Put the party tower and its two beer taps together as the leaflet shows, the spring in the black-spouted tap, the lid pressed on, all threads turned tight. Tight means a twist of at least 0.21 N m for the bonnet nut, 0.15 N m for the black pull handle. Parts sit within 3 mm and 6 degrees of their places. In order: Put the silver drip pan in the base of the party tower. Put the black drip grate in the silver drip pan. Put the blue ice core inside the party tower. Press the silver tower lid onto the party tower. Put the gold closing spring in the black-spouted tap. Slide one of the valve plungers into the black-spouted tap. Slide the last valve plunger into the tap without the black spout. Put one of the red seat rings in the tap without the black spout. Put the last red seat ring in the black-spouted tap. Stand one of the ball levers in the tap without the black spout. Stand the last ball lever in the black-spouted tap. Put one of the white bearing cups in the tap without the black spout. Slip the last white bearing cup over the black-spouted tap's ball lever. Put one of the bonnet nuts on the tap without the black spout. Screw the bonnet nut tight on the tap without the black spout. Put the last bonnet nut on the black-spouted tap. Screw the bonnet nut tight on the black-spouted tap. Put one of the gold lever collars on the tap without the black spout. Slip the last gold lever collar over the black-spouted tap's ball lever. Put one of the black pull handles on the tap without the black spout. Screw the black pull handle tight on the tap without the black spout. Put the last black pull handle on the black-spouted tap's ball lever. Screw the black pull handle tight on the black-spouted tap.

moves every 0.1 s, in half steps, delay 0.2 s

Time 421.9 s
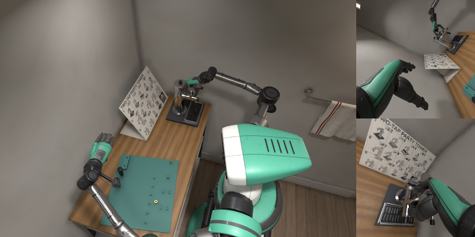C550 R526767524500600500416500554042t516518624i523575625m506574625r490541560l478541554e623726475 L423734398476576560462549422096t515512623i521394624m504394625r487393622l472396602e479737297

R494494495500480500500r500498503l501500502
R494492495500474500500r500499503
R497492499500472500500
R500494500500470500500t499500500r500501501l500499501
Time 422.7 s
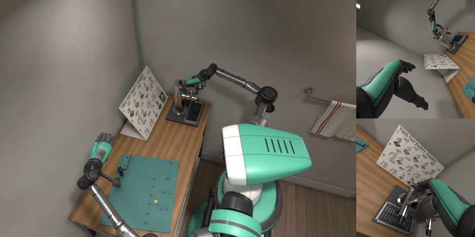C550 R525765524500600500404500528040t515519624i524574625m506574625r490540565l478539560e621727476 L424734398476576560461549422096t515512623i521394624m504394625r487393622l472396602e479737298

R501460497
R499476498
R500490500
hold
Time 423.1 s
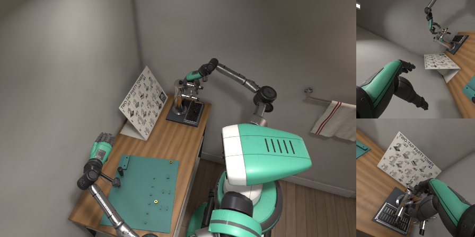C550 R525756524500600500404500527040t515519624i524574625m506574625r490540566l478539560e619727477 L423734398476576560461549422096t515512623i521394624m504394625r487393622l472396602e479737298

hold
R498510480500498500500t500502500i500497500m500497500
R493522458500494500500t500504500i500495500m500495500
R486536435500490500500m500495500
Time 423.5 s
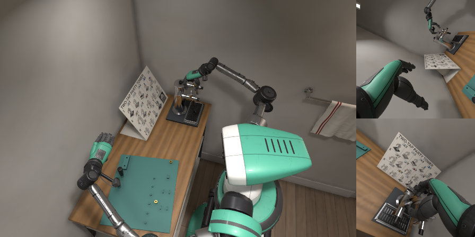C550 R525756524500600500404500527040t515519624i524574625m506574625r490540566l478539560e619727478 L423734398476576560461549422096t515512623i521394624m504394625r487393622l472396602e479737298

R482546420500488500500t500504500i500495500m500496500
R477554411500486500500t500503500i500497500
R476556409500486500500t500503500e507506496
R475558412500486500500i500499500m500498500
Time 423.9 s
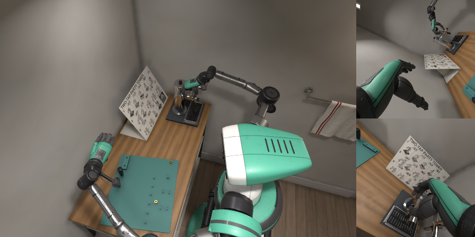C550 R522764510500600500402500520030t515523624i524568625m506568625r490540566l478539560e622727475 L424734398476576560461549422096t515512623i521394624m504394625r487393622l472396602e479737298

R473558412498486501500t501510498i499494499m500494498r500501498l501501498
R473562412498486501500t500501500i500499500m500499500r500501500l501500500
R471560413500486500500i500501500m500501500r500500501
R469560413500486500500l500500501
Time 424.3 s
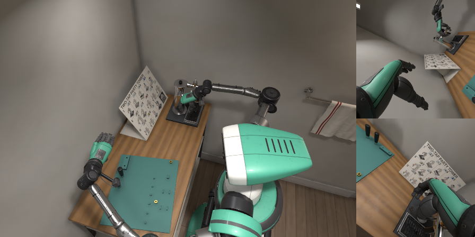C550 R517774494500600500401500512024t515527624i523566625m506566625r490540566l479539559e624727475 L424734398476576560461549422096t515512623i521394624m504394625r487393622l472396602e479737298

R472562415500486500500
R472564415500484500500m500501500
R472564415500484500500
R470562415498486501500
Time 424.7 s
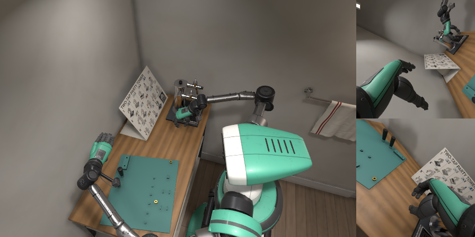C550 R511787476500600500400500502025t515526624i523567625m506567625r490540566l479539560e619727478 L423734398476576560461549422096t515512623i521394624m504394625r487393622l472396602e479737298

R472562415498486501500
R472562415500486500500
R472564417501486502500
R473560420501488502500
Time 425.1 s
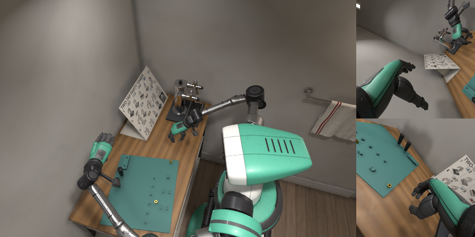C550 R504802456500600500401500490026t515526624i523567625m506567625r490540567l479539560e608731482 L423734398476576560461549422096t515512623i521394624m504394625r487393622l472396602e479737298

R478556427500488500500
R485540446500492500500
R491526465500494500500
R497512482
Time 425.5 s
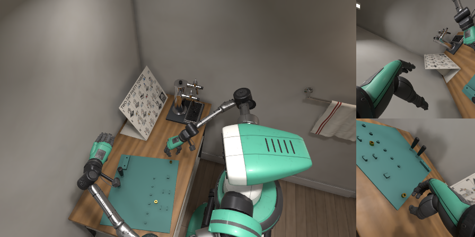C550 R499814440501600500402501481026t515526624i523567625m506567625r490540567l479539560e594738485 L423734398476576560462549422096t515512623i521394624m504394625r487393622l472396602e479737298

R497506490
R499502496
hold
hold
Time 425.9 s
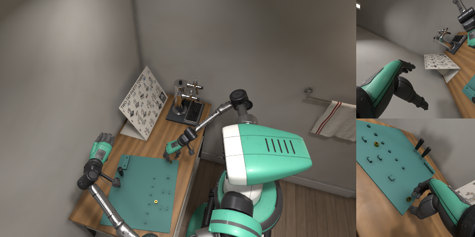C550 R498817437500600500402500479026t515526624i523567625m506567625r490540567l479539560e590741485 L424734398476576560461549422096t515512623i521394624m504394625r487393622l472396602e479737298

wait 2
R493514498
R484530495
R486536494
R493530498
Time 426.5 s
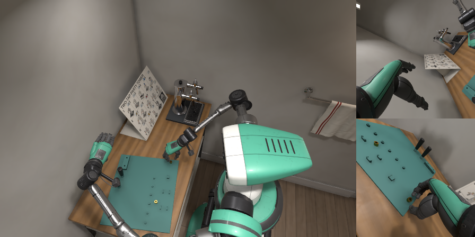C550 R498818437500600500402500479026t515526624i523567625m506567625r490540567l479539560e589741485 L424734398476576560461549422096t515512623i521394624m504394625r487393622l472396602e479737298

R500518500
hold
hold
hold
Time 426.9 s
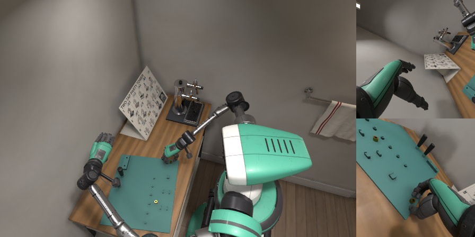C550 R496824436500600500402500479026t515526624i523567625m506567625r490540567l479539560e586745485 L423734398476576560461549422096t515512623i521394624m504394625r487393622l472396602e479737298

Rt500502500i500498500m500498500
Rt500504500i500496500m500495500
hold
Rt500504500i500496500m500495500
Rt500504500i500496500m500495500
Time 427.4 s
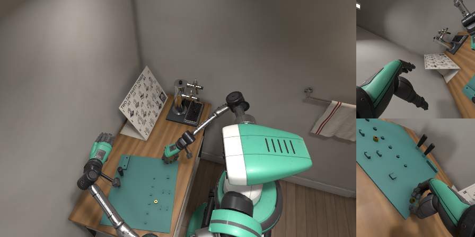C550 R496824436500600500402500479023t515527624i523566625m506566625r490540567l479539560e586745485 L424734398476576560461549422096t515512623i521394624m504394625r487393622l472396602e479737298

Ri500496500m500495500
Rt500504500i500495500m500495500
Rt500505500i500495500m500495500
Rt500505500i500495500m500495500
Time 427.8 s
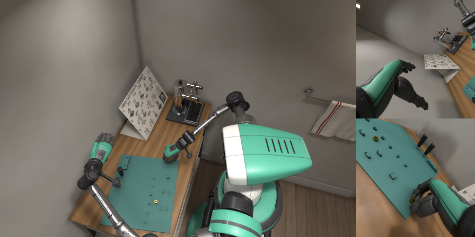C550 R496824436501600500402501479015t515530624i523561625m506559625r490540567l479539560e586744485 L424734398476576560461549422096t515512623i521394624m504394625r487393622l472396602e479737298

Rt500501500i501500500m500495500
Rt501504499i500498499m500500499
Rt501508498i499496499m500499499r500500498l500500499
Rt501513496i498494498m500498498r500500497l501500497
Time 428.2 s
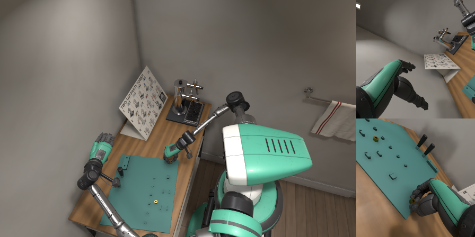C550 R496823436501600500402501479009t515531625i524558626m506553626r490540567l479539560e586744485 L424734398476576560461549422096t515512623i521394624m504394625r487393622l472396602e479737298

hold
R498500501i499493498m500496498r500500497
R499488503i499494498r500500497l501500497
R501476502t503510498
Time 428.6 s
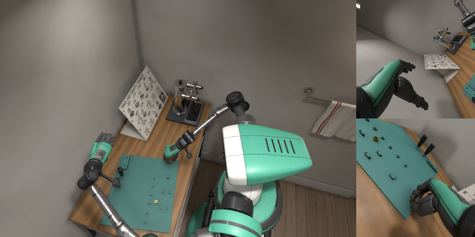C550 R496824436500600500402500479006t514534624i524557626m506553624r490540564l479539557e586745485 L424734398476576560461549422096t515512623i521394624m504394625r487393622l472396602e479737298

R500470500t502507498i498492497m500498499r500500497
R501472497t502506499i498493498m500499500r500500497l500500498
R499482498
R500494500r500501498l500501499
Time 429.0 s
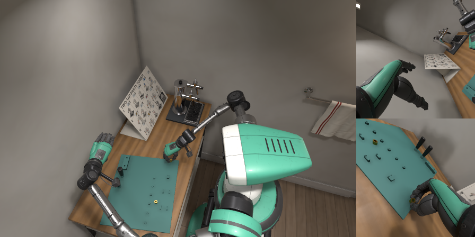C550 R496819436500600500402500479006t515534624i524558626m506552624r490540560l479539554e587743485 L423734398476576560461549422096t515512623i521394624m504394625r487393622l472396602e479737298

Rl500501499
hold
R501496504
R505484517501502502500r499502499l500501500
R511468536499506503500
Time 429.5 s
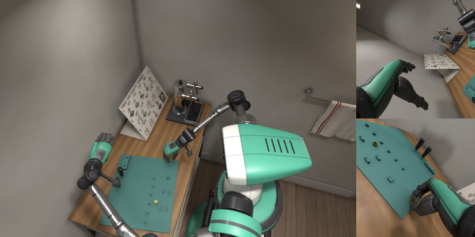C550 R496818436500600500402500479006t515533625i524558626m506552624r490541558l479540553e587743485 L423734398476576560461549422096t515512623i521394624m504394625r487393622l472396602e479737298

R518450559498510501500
R524436576498512501500
R528430583498514501500
R528428585498516501500
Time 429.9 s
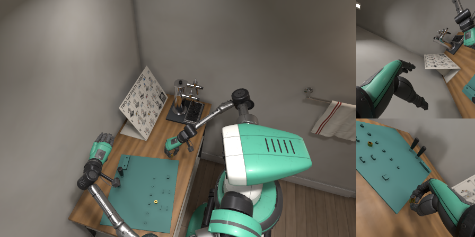C550 R498812443499600500401499483006t515533625i524558626m506552624r490542557l478541552e594738485 L423735398476576560461549422096t515512623i521394624m504394625r487393622l472396602e479737298

R529430587498516501500t501508498e568476483
R527430588500514500500t501509497i499492497r500500499l500500499
R527430588498514501500t502510497r500501499
R529430587498514501500t502509497
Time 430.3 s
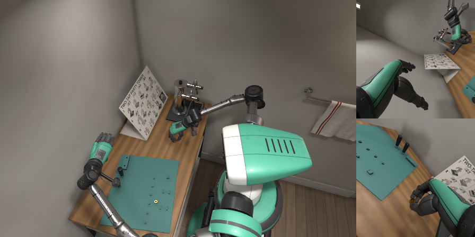C550 R503798460499600499400498494006t515533625i524558626m506552624r490542557l478541552e609731482 L424734398476576560461549422096t515512623i521394624m504394625r487393622l472396602e479737298

R531430587498516501500t502507498i498493498
R531430587500516500500
R530430589498516501500
R530430589498514501500r500499500
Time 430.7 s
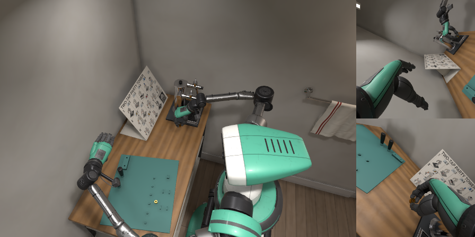C550 R509784478497600498400498504006t515534624i524557626m506552624r490543557l478541551e619728478 L424734398476576560461549422096t515512623i521394624m504394625r487393622l472396602e479737298

R529432587498514501500
R531434587500516500500e504508499
R532434589500516500500
R532436591498514501500
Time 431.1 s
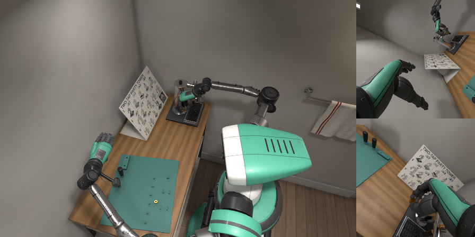C550 R515769496496600497401497514006t515534624i524558626m506552624r490542557l478541551e623727475 L423734398476576560461549422096t515512623i521394624m504394625r487393622l472396602e479737298

R533442592498514501500
R531444595500516500500
R532450597500516500500
R533458601498516501500t501508498i499492497r500501500
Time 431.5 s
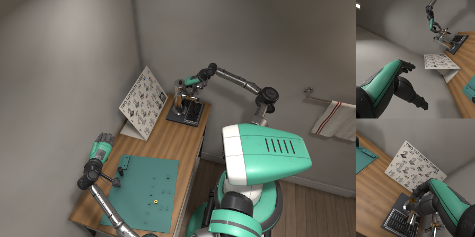C550 R522756515495600496403496525006t515534624i524558626m506552624r490542557l478541551e621728476 L424734398476576560461549422096t515512623i521394624m504394625r487393622l472396602e479737298

R534470605498514501500t501509497i499491496
R534482603500514500500t501510497r500501499
R530502589500512500500
R523518568500510500500t503510497
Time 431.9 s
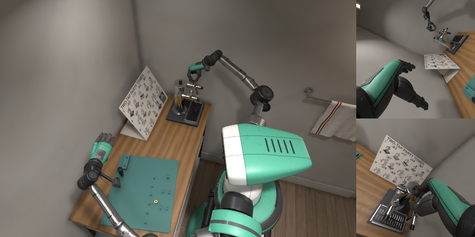C550 R528748533494600495406496534006t515534624i524557626m506552624r490543557l478541551e614728480 L424734398476576560461549422096t515512623i521394624m504394625r487393622l472396602e479737298

R512528540502506499500
R505526515
R503520501t502506499i498493498
R502510499
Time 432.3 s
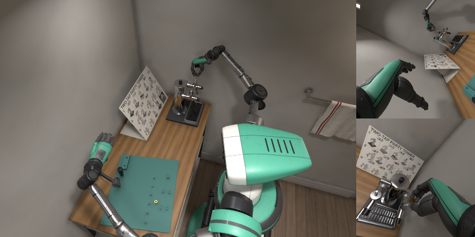C550 R533749550494600494409497541005t514534624i525557625m506552624r490543556l478541551e608728482 L423735398476576560461549422096t515512623i521394624m504394625r487393622l472396602e479737298

R500504500m499500500r500500501
hold
hold
hold
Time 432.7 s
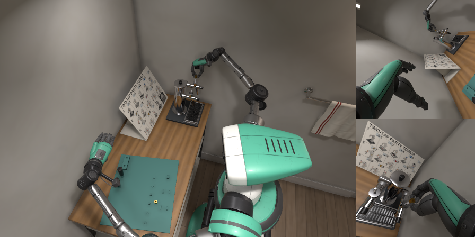C550 R534753551494600496409496542006t515533625i525557626m506552624r490543556l478541551e609728482 L424734398476576560461549422096t515512623i521394624m504394625r487393622l472396602e479737298

Rt503508498m501499499
hold
hold
R500502500
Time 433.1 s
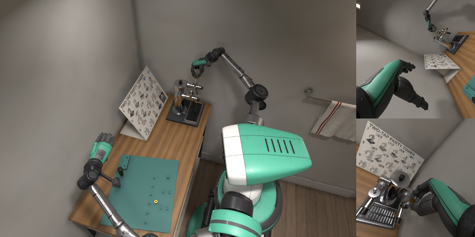C550 R534753551494600496409496542006t515533625i524557626m506552624r490543557l478541551e609728482 L423734398476576560461549422096t515512623i521394624m504394625r487393622l472396602e479737298

R500506500r500500499
R499510498
R501512497
R502514499
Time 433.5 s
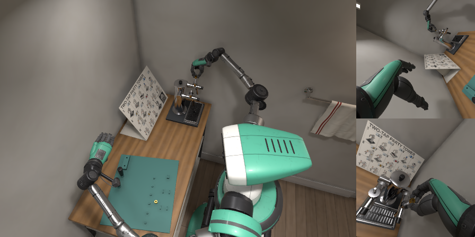C550 R534753551494600496409496542006t515533625i525557626m506552624r490543557l478541551e609728482 L424734398476576560461549422096t515512623i521394624m504394625r487393622l472396602e479737298

R501516502
R500520500
R500524500
R502526499
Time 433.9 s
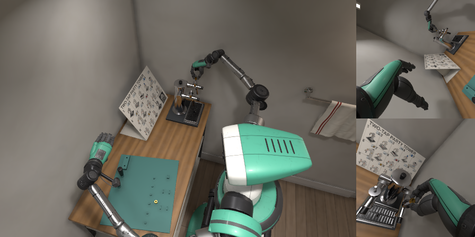C550 R534756551494600496409496542006t515533625i525557626m506552624r490543556l478541551e610728481 L424734398476576560461549422096t515512623i521394624m504394625r487393622l472396602e479737298

R502526499
R500516500
hold
hold
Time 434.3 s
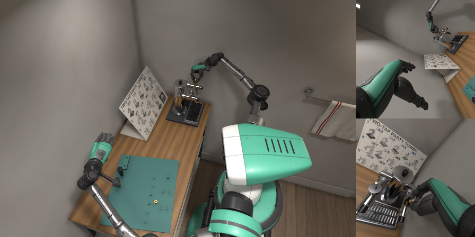C550 R534762551494600496409496542006t515533625i525557626m506552624r490543556l478541551e612728481 L424734398476576560461549422096t515512623i521394624m504394625r487393622l472396602e479737298

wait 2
Rt502506498i498494498
Rt501502499i499498499
Rt500499500i500501500m500501500
Rt500499500i500501500m500502500
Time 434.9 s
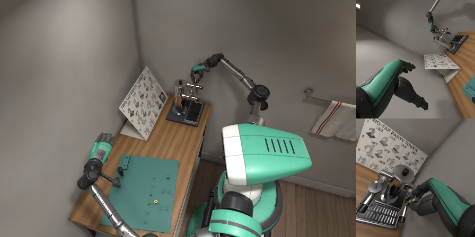C550 R534763551494600496409496542006t515533625i524557626m506552624r490543556l478541551e612728481 L424734398476576560461549422096t515512623i521394624m504394625r487393622l472396602e479737298

Rt500498500i500502500m500503500
Rt500497500i500502500m500503500
Rt500495500i500506500m500508501r500499501l500499501
Rt500494500i500508500m500512501r500498504l500499504
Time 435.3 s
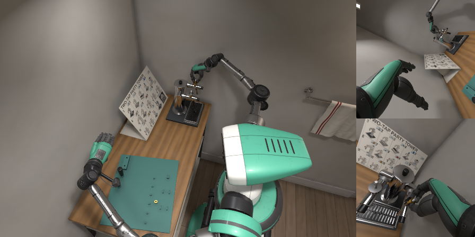C550 R534763551494600496409496542010t515531625i524559626m506553624r490543556l478541551e612728481 L423734398476576560461549422096t515512623i521394624m504394625r487393622l472396602e479737298

Rt500497500m500511501l500499503
Rr500497504l501499506
Rr500499505
Rl501499504
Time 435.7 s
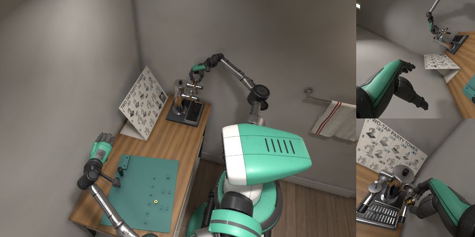C550 R534763551494600496409496542024t515526625i524566626m506564625r490541560l478540554e612728481 L424734398476576560461549422096t515512623i521394624m504394625r487393622l472396602e479737298

R499496498r500501503l500500502
R499480498r500500502
R501460496
R497454484500498500500r500500501
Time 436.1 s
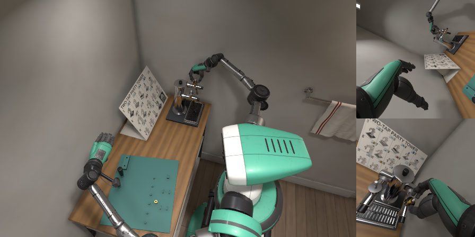C550 R534762551494600496409496542026t515526625i524568626m506567625r490540564l479539559e612728481 L424734398476576560461549422096t515512623i521394624m504394625r487393622l472396602e479737298

R493458464500492500500
R486470435500484500500e522502491
R480482408502476499500e535504485
R473496393502472499500
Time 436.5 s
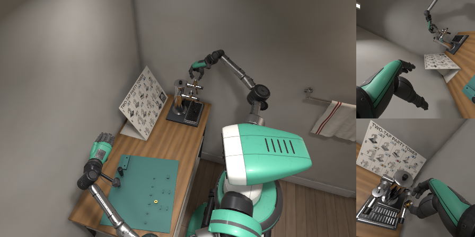C550 R533754547494600496408496540026t515526625i524568626m506567625r490540566l478539559e612728481 L423734398476576560461549422096t515512623i521394624m504394625r487393622l472396602e479737298

R470504390500472500500
R470514388500470500500
R470518388500470500500
R468522390500470500500
